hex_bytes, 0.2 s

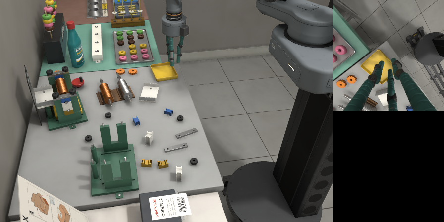R 30 763 1269, 0 100 0, 96 -1 27, 29. Base. Camera 821, 0 64 77, 100 0 0

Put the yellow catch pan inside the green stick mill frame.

8007FE847800800800C60800800800
